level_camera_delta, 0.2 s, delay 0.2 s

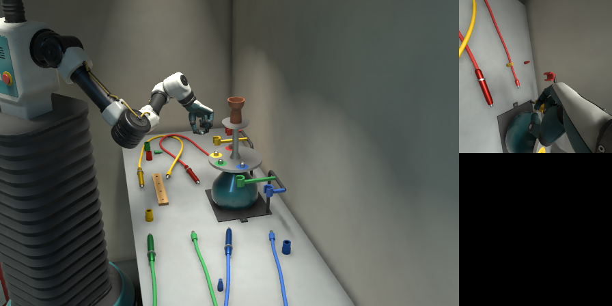R -95 712 1591, 18 89 -42, 65 21 73, 1, tips 18 35 106, 19 56 108, 7 45 64, -10 43 56, -22 42 51. Base. Camera 922, 0 44 90, 100 -1 0

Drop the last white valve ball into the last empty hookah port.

R573469456495536476499t500505498i501495497m499500500r500500501l500500500 B500500500
